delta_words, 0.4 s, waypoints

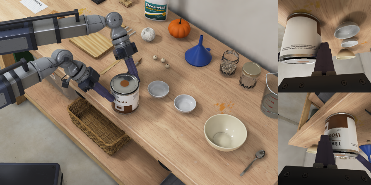R -85 1195 989, 67 74 -11, 16 1 99, 0. L 9 1195 1080, 37 74 -57, 84 -1 54, 0. Camera 1283, 1 76 65, 100 -2 0

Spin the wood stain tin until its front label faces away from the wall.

R left 4 up 11 near 47 tipright 1 open 40 L right 7 up 11 away 49 tipnear 3 ccw 10 tipright 2 open 44
